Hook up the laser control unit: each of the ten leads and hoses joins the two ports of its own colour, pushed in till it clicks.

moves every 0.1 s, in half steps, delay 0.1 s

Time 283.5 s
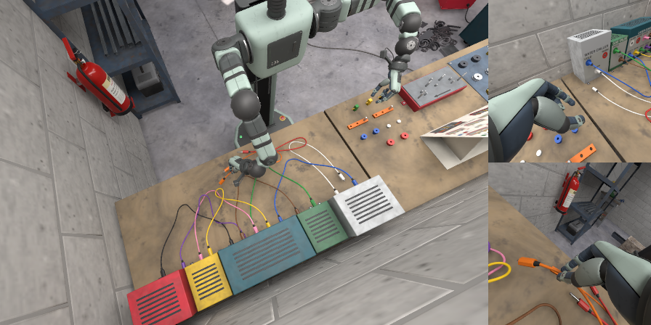C569 R471748334470594485445496583000t513532606i514545606m505538553r492536547e492649354 L625712397444581480467500594012t512478604i513443605m506464562r492466555e638668499

hold
hold
hold
hold
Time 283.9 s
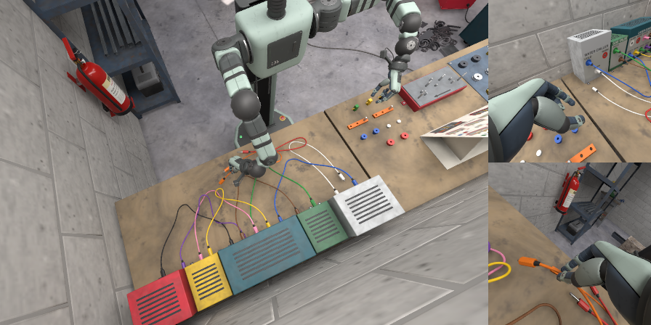C569 R471748334470594485445496583000t513532606i514545606m505538553r492536547e492649354 L625712397444581480467500594012t512478604i513443605m506464562r492466555e638668499

R496508502498502500500
R492518504498504500500
R488532506500508500500
R486544506500512500500
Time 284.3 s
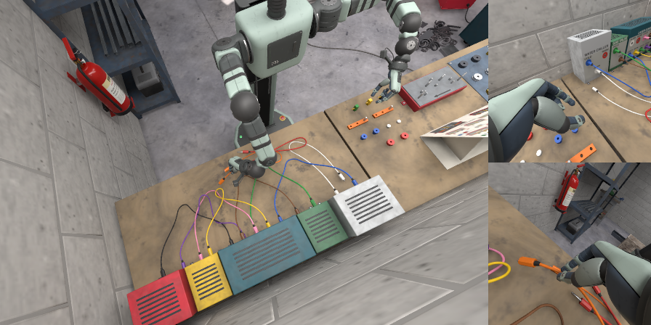C569 R470752335469594485448496585000t513532606i514545606m505538553r492536547e491653353 L625712397444581480467501594012t512478604i513443605m506464562r492466555e638668499

R484552508500514500500
R484554508500514500500
R486552508500512500500
R490546506500508500500
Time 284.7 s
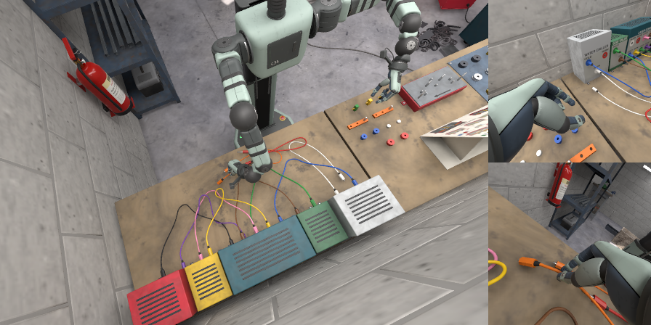C569 R467763336468594489456496590000t513532606i514545606m505538553r492536547e489663351 L625712397445581480467500594012t512478604i513443605m506464562r492466555e638668499

R494536504
R496528504498502500500
R498518502t501513495i502488495m500500502r500499502
R498510502t500502498i500500499m500500505r500499504
